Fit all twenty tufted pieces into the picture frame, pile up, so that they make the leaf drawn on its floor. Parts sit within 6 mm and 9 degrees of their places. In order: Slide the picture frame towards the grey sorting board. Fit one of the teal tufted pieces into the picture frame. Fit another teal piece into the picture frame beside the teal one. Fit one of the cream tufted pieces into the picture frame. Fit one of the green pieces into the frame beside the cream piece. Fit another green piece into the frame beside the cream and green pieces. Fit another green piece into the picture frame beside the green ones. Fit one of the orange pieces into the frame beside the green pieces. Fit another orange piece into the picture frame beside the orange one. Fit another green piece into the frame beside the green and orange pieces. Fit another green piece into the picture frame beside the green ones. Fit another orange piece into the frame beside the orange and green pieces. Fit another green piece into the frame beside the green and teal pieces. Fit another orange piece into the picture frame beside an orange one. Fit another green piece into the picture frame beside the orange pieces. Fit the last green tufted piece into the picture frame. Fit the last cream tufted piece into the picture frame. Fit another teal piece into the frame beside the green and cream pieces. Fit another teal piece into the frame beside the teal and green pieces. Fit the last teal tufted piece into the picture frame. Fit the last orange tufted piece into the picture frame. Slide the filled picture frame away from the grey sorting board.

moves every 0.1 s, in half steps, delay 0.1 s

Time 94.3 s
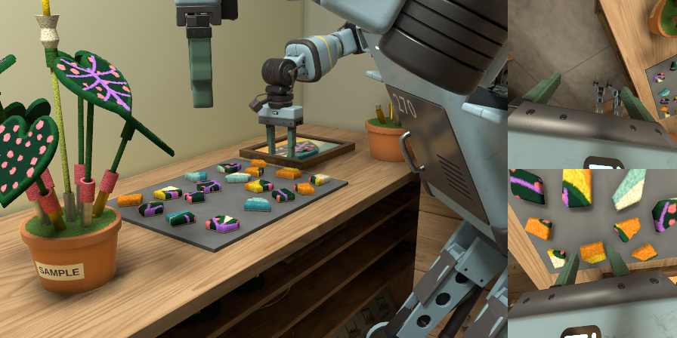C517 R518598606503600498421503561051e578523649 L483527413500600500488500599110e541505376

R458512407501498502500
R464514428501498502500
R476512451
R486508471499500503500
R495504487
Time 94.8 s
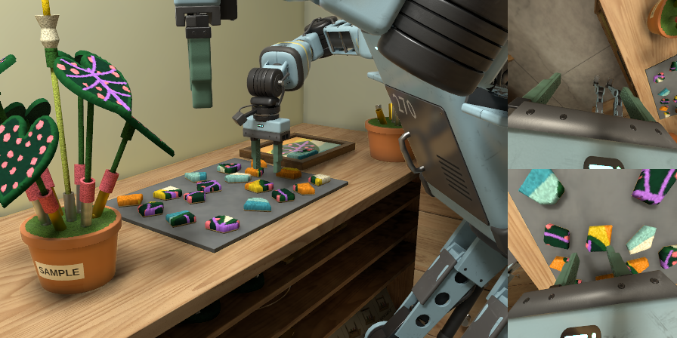C517 R507602583501600500420501560051e550524644 L482527413500600500488500599110e541505376

hold
R500500500
hold
B499500500
B491499496
B476497488
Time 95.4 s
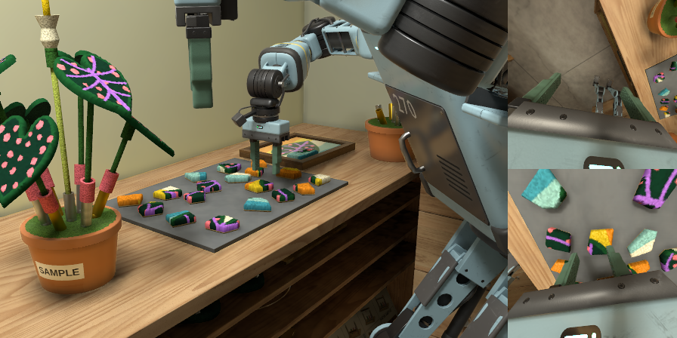C517 R507602582500600500420500560051e548524643 L483528413500600500488500599110e541505376

B461495481
B451494477
B450494477
B457495480
B471497486
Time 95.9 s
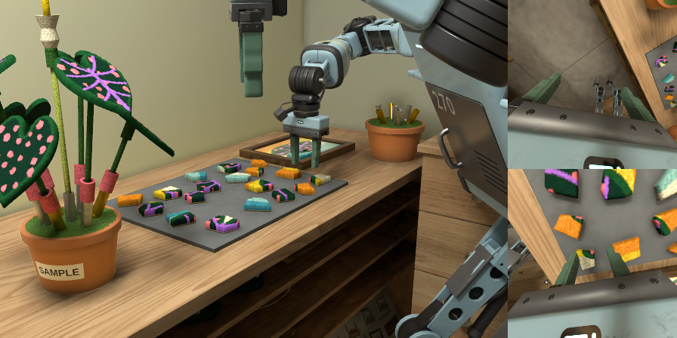C517 R535602594500600499425500566051e577524651 L499527427500600500496500600110e552505385

B487499494
hold
hold
hold
hold
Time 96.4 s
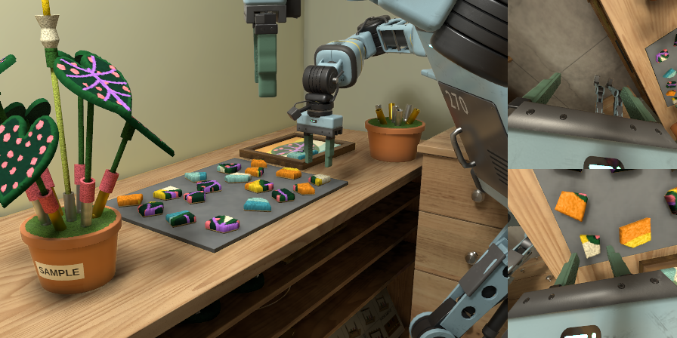C517 R541602596500600500426500567051e589524653 L502528430500600500497500600110e557505388

hold
hold
hold
R500518500
R502536499
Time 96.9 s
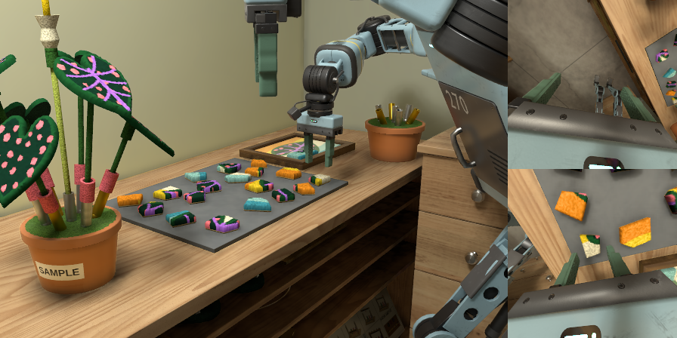C517 R541602596500600500426500567051e588524653 L502527430500600500497500600110e557505388

R503546501
R500542500
R500532500
R500520500
R500510500
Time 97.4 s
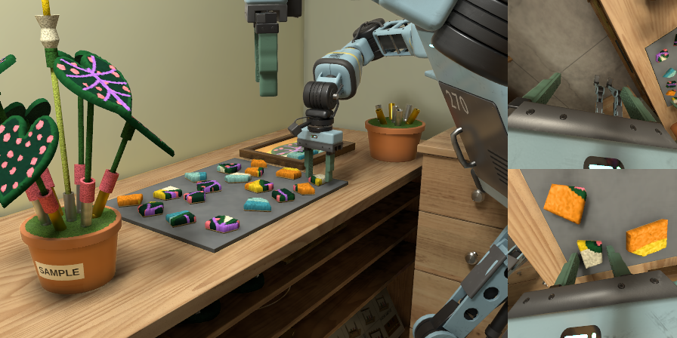C517 R542612596500600500426500567051e586527652 L502527430500600500497500600110e557505388

hold
hold
R500498500502500499480
hold
R500500500
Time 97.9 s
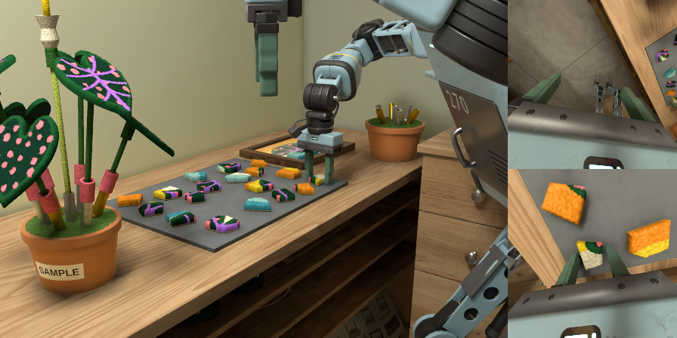C517 R542613596500600500426500567041e585528652 L502527430500600500497500600110e557505388

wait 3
R500500500500500500490
hold
R500498500
R500492500
R500484500
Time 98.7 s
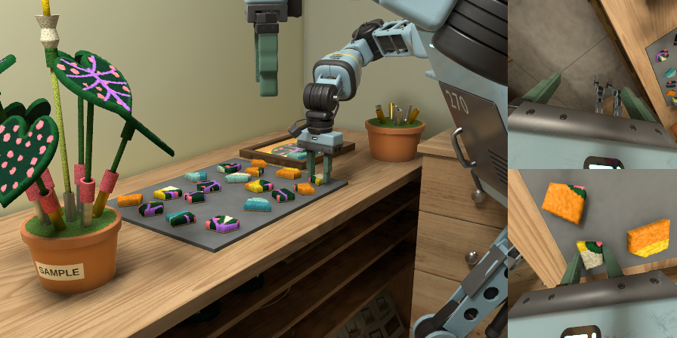C517 R542613596500600500426500567038e585528652 L502527430500600500497500600110e557505388

R500474500
R500468500
R500472500
R500480500
R500488500
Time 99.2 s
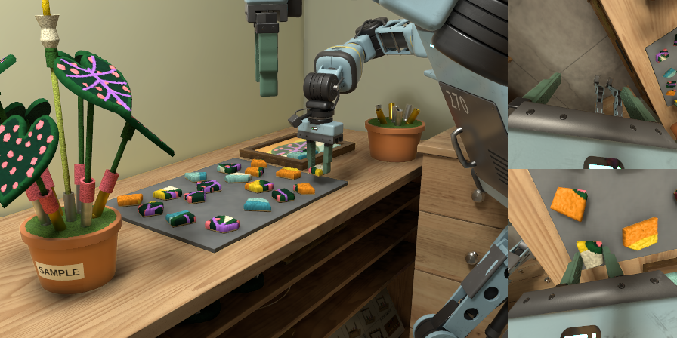C517 R542606596500600500426500567038e587526653 L502527430500600500497500600110e557505388

R500496500
hold
hold
R497496510500512500500
R491492521500526500500
R487488538498538501500
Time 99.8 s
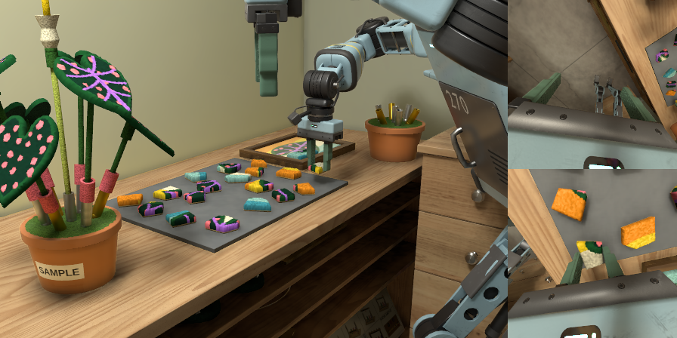C517 R542605596500600500426500568038e588526653 L502527430500600500497500600110e557505388

R482486551500548500500
R477486565500552500500
R473486576500554500500
R470488581500552500500
R471492583500552500500
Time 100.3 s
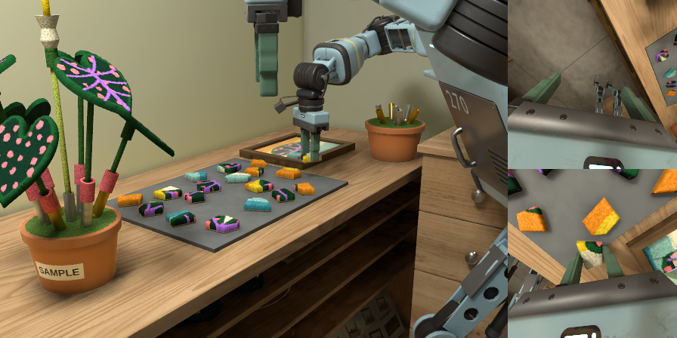C517 R536601612500600500464500593038e596524655 L502527430500600500497500600110e557505388

R471496583501552502500
R471498583501554502500
R471500583502554499500
R471504583500552500500
R472508580500552500500
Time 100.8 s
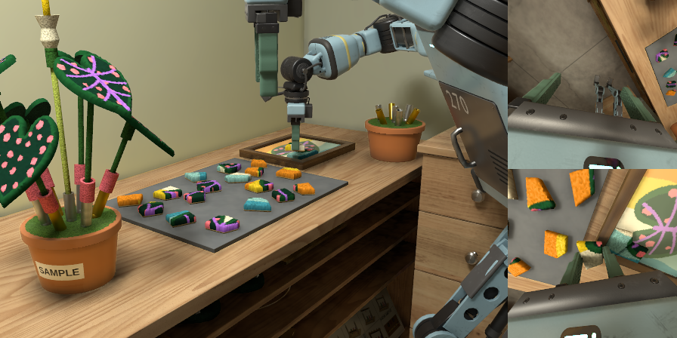C517 R529600634500600500513500599038e599523655 L502527430500600500497500600110e557505388

R473510576500552500500
R476512564500550500500
R482512552503546501500
R488508535503538501500
R493506520500528500500
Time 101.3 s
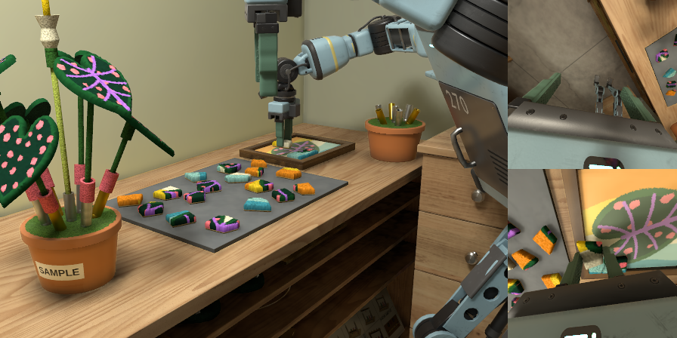C517 R522603652500600500557500582038e595524655 L502527430500600500497500600110e557505388

R497504508500514500500
hold
R500500500
hold
hold
R501506502499500498500
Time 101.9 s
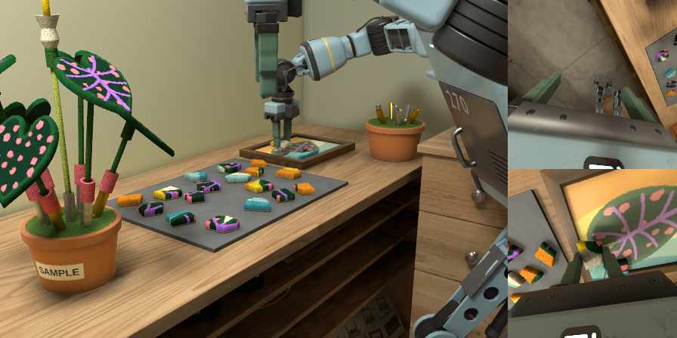C517 R521604655500600500567500574038e594524654 L502527430500600500497500600110e557505388

R504512505499502498500
R503520503
R501524502
R500522500493500505500
R502518499489500509500
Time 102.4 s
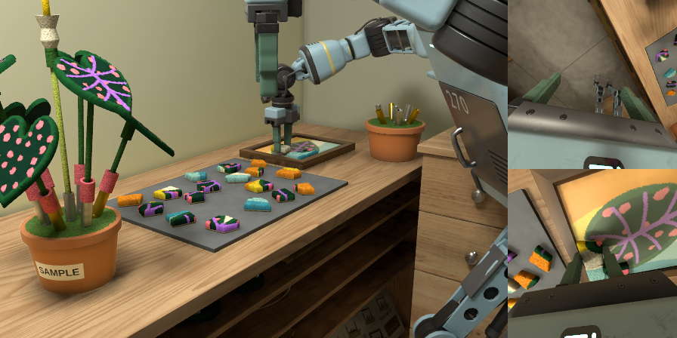C517 R522608656500600499567500574038e593525654 L502527430500600500497500600110e557505388

R502512495492500507500
R501504491495500504500
R500500489
R501500493500500500519
hold
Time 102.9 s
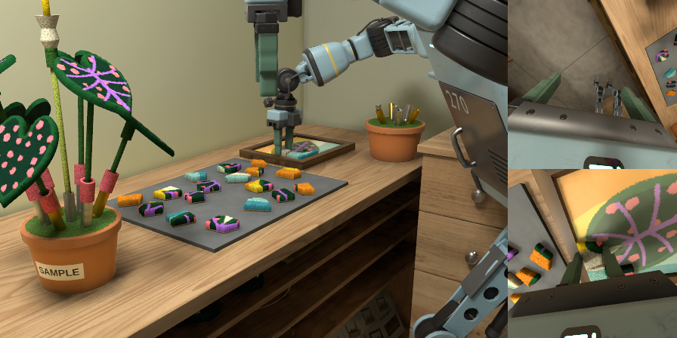C517 R522610654496600494567507574038e595525655 L502527430500600500497500600110e557505388

hold
hold
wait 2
R500492500
R500484500
R500476500
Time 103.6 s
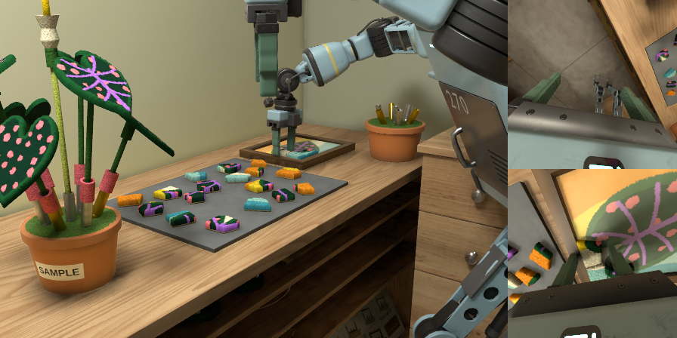C517 R522610654496600494567507574057e595525655 L502527430500600500497500600110e557505388

R498472496500498500518
R496476484500492500500
R491482471500486500500
R486486450500478500500
R478484429502474499500
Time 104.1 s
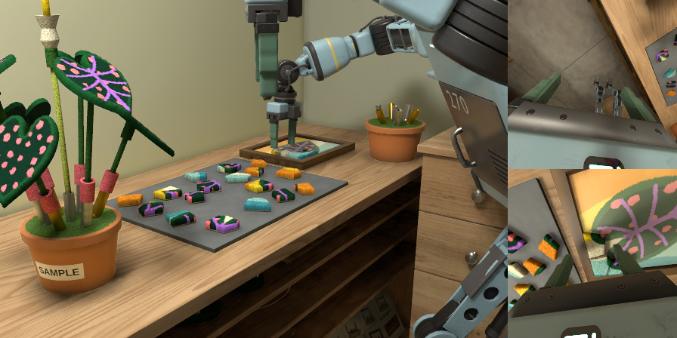C517 R521604651496600494563507577075e596524655 L502527430500600500497500600110e557505388

R471482408502470499500
R468482394502470499500
R468484388502470499500
R467484386502470499500e435502479
R465486387500470500500e429500473
